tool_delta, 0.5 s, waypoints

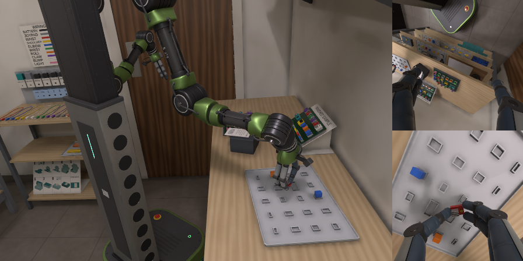R 250 609 772, -3 100 -4, -78 -5 -63, 19, tips 0 -19 145, 12 17 147, -12 17 146. L -221 408 1569, 36 88 -31, -6 35 93, 126, tips 0 75 145, 12 -74 147, -12 -74 147. Base. Camera 679, -4 44 90, 99 10 0

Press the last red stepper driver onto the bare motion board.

R397418495499513383485t500509497i500491497m500493498 L500500500500500500500 B500500500
